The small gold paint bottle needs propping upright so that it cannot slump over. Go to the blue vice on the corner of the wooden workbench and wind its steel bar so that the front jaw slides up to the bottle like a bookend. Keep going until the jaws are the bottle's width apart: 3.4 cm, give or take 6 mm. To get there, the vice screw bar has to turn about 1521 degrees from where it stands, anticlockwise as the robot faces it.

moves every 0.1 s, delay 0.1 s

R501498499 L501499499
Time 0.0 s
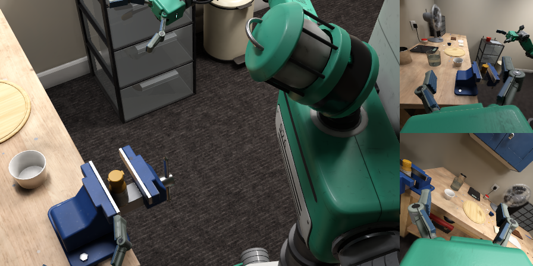C550 R463691487424507435437466570116e560724574 L456692355455507589582465544116e550665264

B495500500
B483500500
B468500500
B455500500
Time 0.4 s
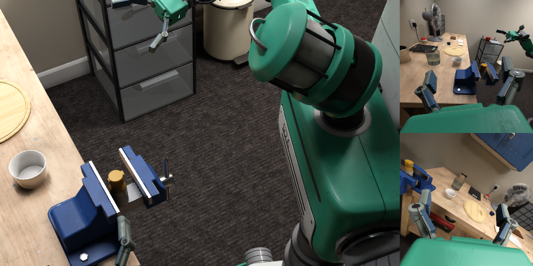C550 R466691487424508435437466570116e563723574 L459692355455507589582464544116e553665264

B446500501
B443500501
R501499500 B446500500
B455500500
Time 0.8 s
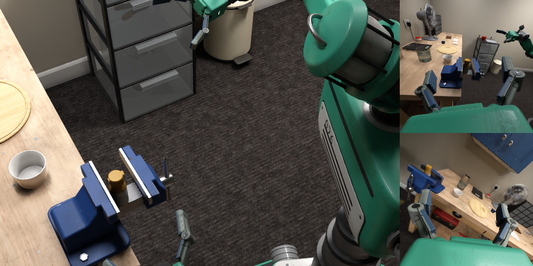C550 R490691490424507435437465570116e583724576 L483691358455507589582465544116e574665266

B469500500
B486500500
hold
hold
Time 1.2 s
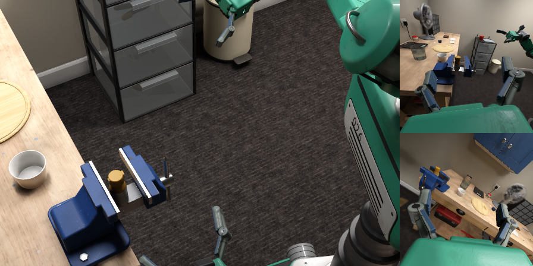C550 R501691491424507435437465570116e597723578 L494691359455507589582465544116e588665268

L502498500
hold
hold
hold
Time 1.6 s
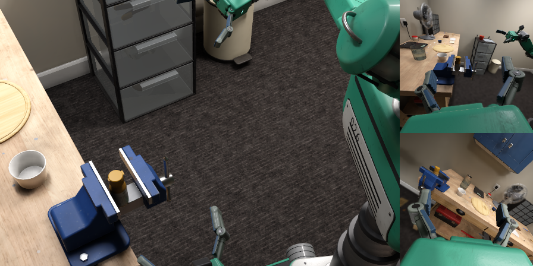C550 R500691491424507435437466570116e597724578 L494691359455507589582465544116e588665268

R494507493499500499460
R488515486498501497460
R482524478497502495460
R480529473497502494500
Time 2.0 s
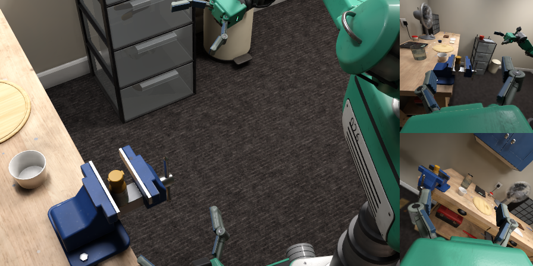C550 R496695487424508436437469571111e594721578 L494691359455507589582465544116e587665268

R484528472497501495460
R489525475498501495460
R491525477498502495460
R492526475497502495460e463457490
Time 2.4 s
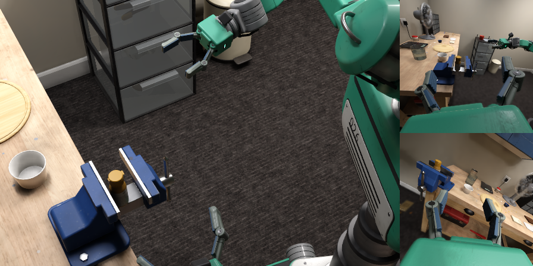C550 R489708476423512437436477573063e583708578 L493692359455507589582465544116e588665268

R493528471497502495460e456465486
R494531467496502494468
R496532464496502494500
R498532464496502494500
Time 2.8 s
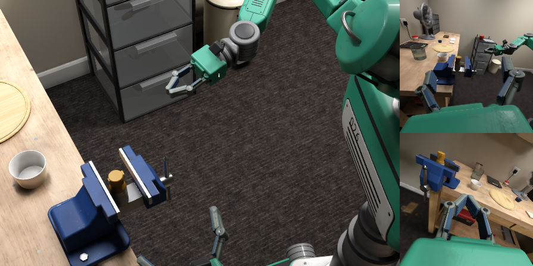C550 R486721464423515438437485576000e566693573 L493691359455507589582465544116e587665268

R500532464496502494500
R502532464496502494500
R503532465497501494500
R502527471497501495500
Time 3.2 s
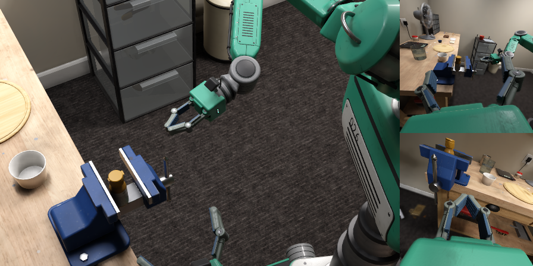C550 R486735448423519439438495578000e543691560 L493692359455507589582464544116e588665268

R502519479498501497500
R503509489499501498500
R502502497
hold
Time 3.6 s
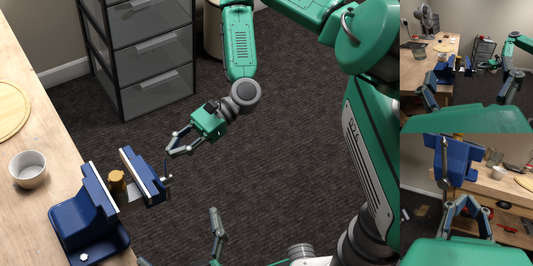C550 R487743440423521440439500579000e531695550 L493692359455507589582464544116e588665268

R501499501
R500499500
R496496496
R492492491500499500500
R488486486
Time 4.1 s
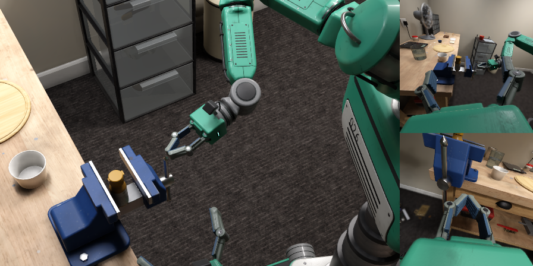C550 R486742440423521440439500579000e531695549 L494692359455507589582465544116e588665267

R487482482
R492478478
R498477476
R507481470
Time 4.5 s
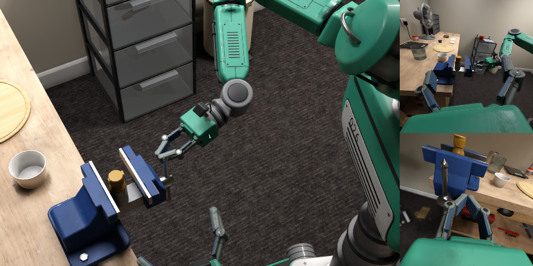C550 R481736432423521439438500578000e526689542 L493692359455507589582464544116e588665267

R515487465
R519501463500501500500
R521512461
R519526467e478519461
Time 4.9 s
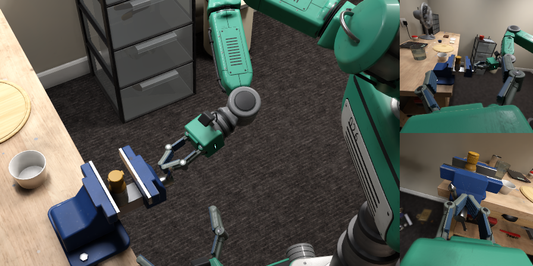C550 R485732420422521441439500580000e519685528 L493692360455507589582465544116e588665268

R514537477
R504542493500499500500
R497544508
R489540523
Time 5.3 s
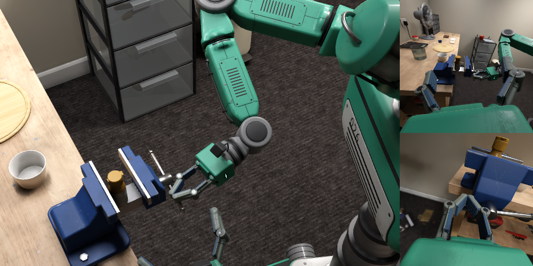C550 R490744411422520440439499579000e512694516 L494691358455507589582465544116e588665267

R482531534
R478513540
R475499543
R476482539
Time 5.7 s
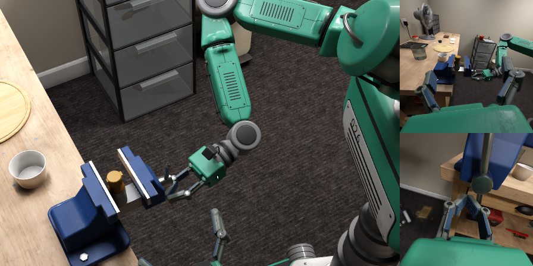C550 R485755420423520439438499578000e515701526 L494692358455507589582465544116e588665268

R480468531
R489459517
R497455503e509466503
R505455488
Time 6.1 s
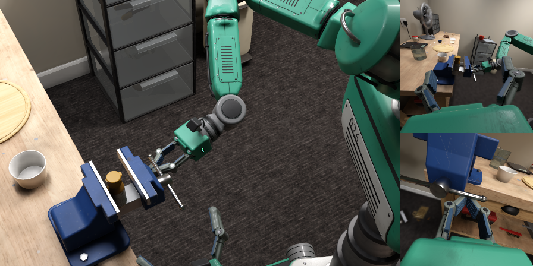C550 R477746432423522440438500579000e523692538 L493692359455507589582464544116e587665268

R512458476
R518473467
R520489462
R520507462
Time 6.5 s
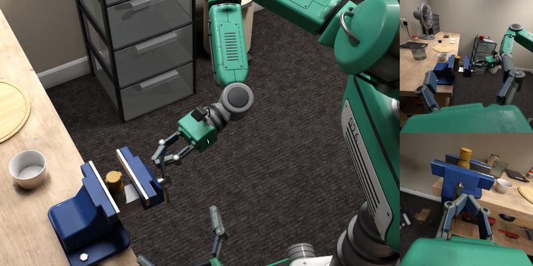C550 R481732424423521440439500579000e522681531 L493691359455507589582465544116e588665268

R520520463
R515532473
R508540485e486532478
R500543502e493532494
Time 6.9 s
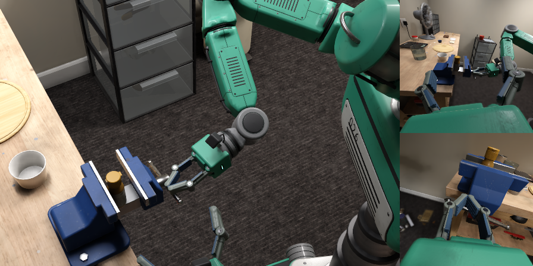C550 R488738411422521441439500579000e513686515 L494691359455507589582465544116e588665268

R494544515e498528509
R486536529e505520524
R479522538e512511536
R476506542e517500541
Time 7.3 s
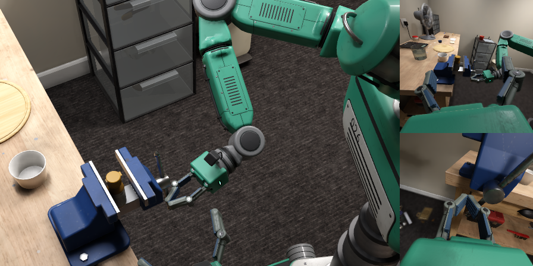C550 R486753414423520439438499579000e512696517 L494691358455507589582464544116e588664267

R474490542e520487540
R477473535e520475532
R484463525
R494459510 L502498501
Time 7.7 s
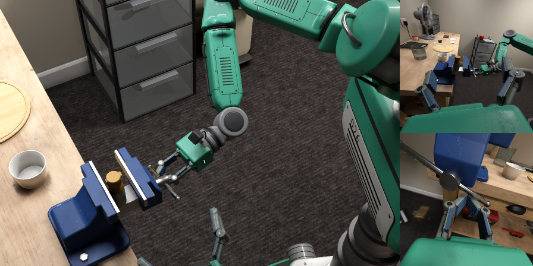C550 R477751429423521440438500579000e519692532 L493692359455507589582464544116e588665268

R500459499
R503463492
R505473490
R505487493
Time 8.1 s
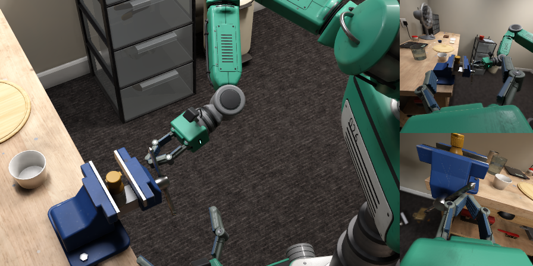C550 R476736430423521440439500579000e523681535 L493691359455507589582464544116e588665268

hold
hold
hold
hold
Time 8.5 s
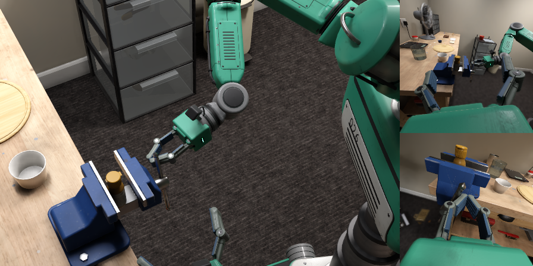C550 R477733428423521440439500579000e523679533 L494691359455507589582464544116e588665267

hold
R502498501
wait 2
R501498501
hold
R501498500
R505494493
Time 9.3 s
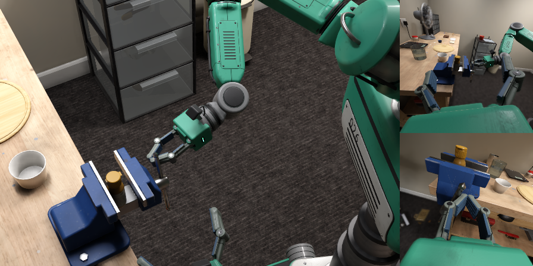C550 R478733428423521440439500579000e523679534 L494692359455507589582464544116e588665267

R510490484
R517491471
R521497463
R521511462
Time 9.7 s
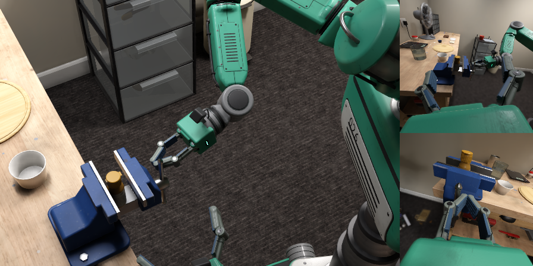C550 R480731423422521441439500579000e521677528 L493691359455507589582465544116e588665268

R520523464e478518458
R514535476e482527468
R506542489e487533481
R497543506
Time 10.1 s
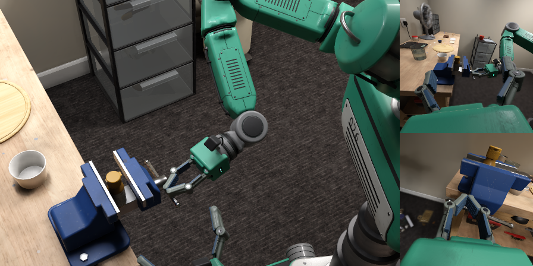C550 R487739410422520441439499579000e513683512 L494691359455507589582465544116e588665267

R491542519
R484531532
R479517539
R476499541
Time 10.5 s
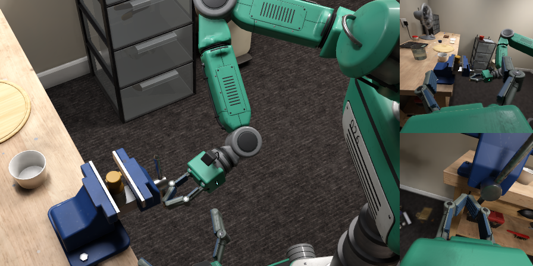C550 R485754415423520439438499579000e512694516 L494692358455507589582464544116e588665268

R475485541e519482536
R479469532
R487459519
R497455503
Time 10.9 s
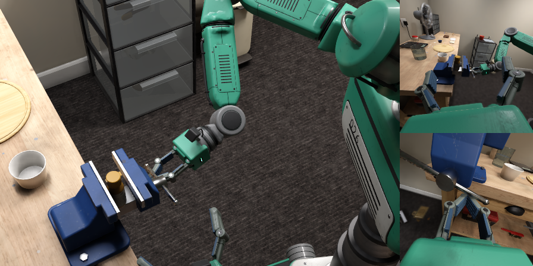C550 R476750429423521440438500579000e519688530 L493692359455507589582464544116e588665268

R503454491
R510459477
R517470467e492476469
R521487461e485487460
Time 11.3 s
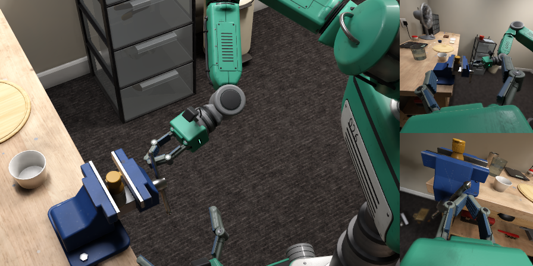C550 R476734427423522440439500579000e523676530 L493691359455507589582465544116e588665268

R521501460e481500456
R519518463e478516459
R517530469e479526464
R510539484e483533477
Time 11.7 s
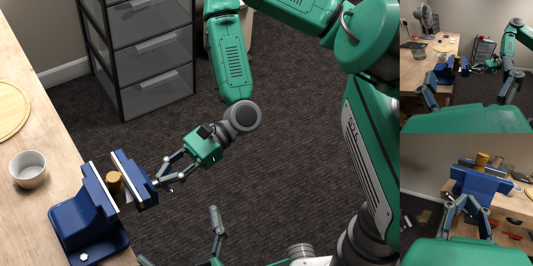C550 R484734413422521441439499580000e516674514 L493691359455507589582465544116e588665268

R502543498e488535490
R494542514
R488539525
R480524536
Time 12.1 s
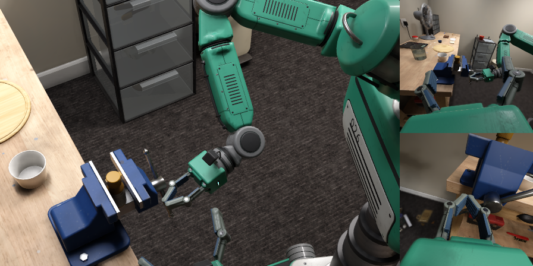C550 R485749410423520440439499579000e511687508 L494691358455507589582465544116e588665267

R477508541
R475490541
R476477538
R483464525e518470522
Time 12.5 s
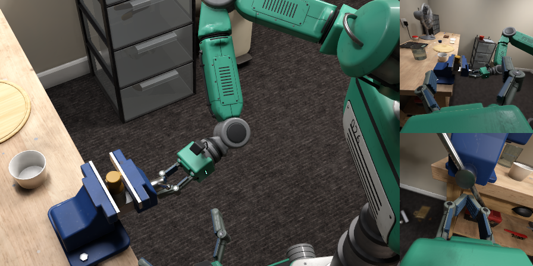C550 R478754424423521439438499578000e515689522 L494692358455507589582464544116e588665268

R492457512
R501454496
R507454483
R514464471
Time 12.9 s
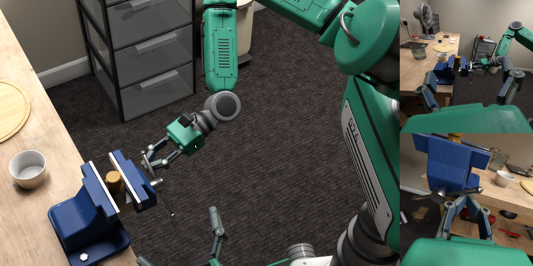C550 R474740430423522440438500579000e522676529 L493692359455507589582464544116e588665268

R519479464
R520494462e486494460
R519506464e484503460
R517512470e485510467
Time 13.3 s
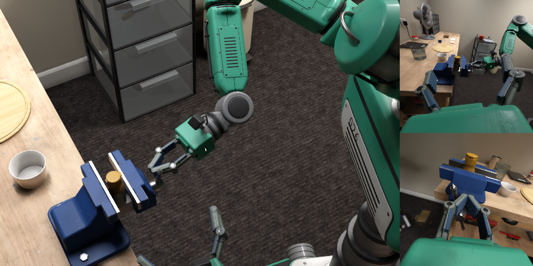C550 R480731418422521441439500580000e520669517 L493691359455507589582464544116e588665267

R512514479
R506509490
R503504497
hold
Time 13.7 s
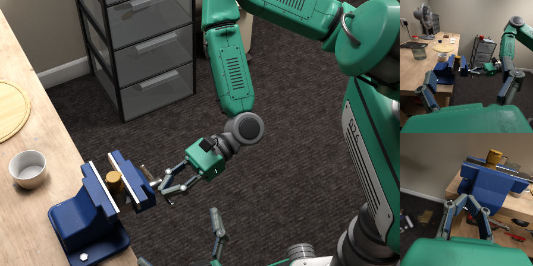C550 R484736409423521440439500579000e515672507 L494692358455507589582464544116e588665267

hold
hold
R509499506
R518500510500500500540
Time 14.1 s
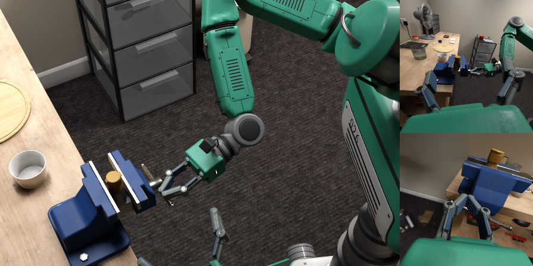C550 R485736409423521440439500579000e515673507 L494692358455507589582464544116e588665268

R529507511500500500540
R534513509500500500540
R535515508500500500540e492514490
R532512507500500500540e493513488
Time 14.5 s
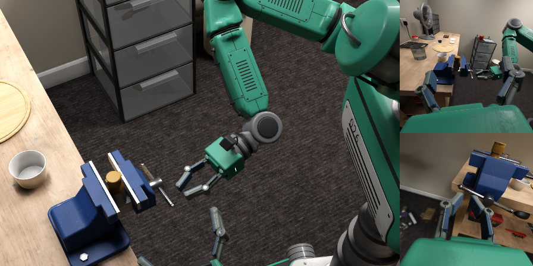C550 R497740413423521440439500579028e514675508 L494692359455507589582464544116e588665268

R524508506500500501540e495511490
R515505505500500500540
R508501503500500500540
R503499501500500500521
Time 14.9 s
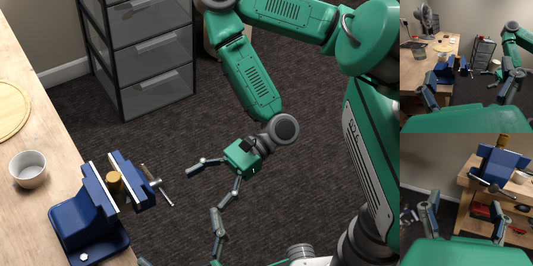C550 R505744415423521440439500579099e512680504 L494692359455507589582464544116e588665268

hold
hold
hold
hold
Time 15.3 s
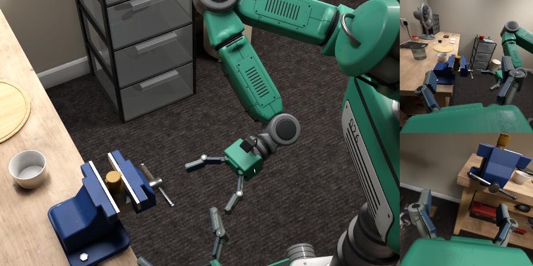C550 R505744415423521440439500579116e512680504 L494692359455507589582464544116e588665268

hold
hold
hold
hold
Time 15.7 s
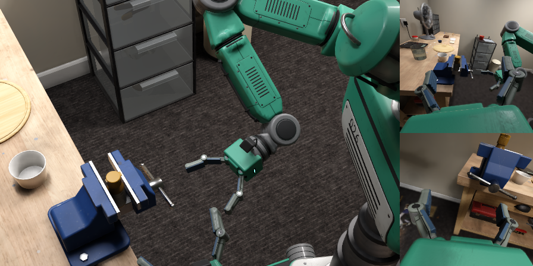C550 R505744415423521440439500579116e512680504 L494692359455507589582464544116e588665268

hold
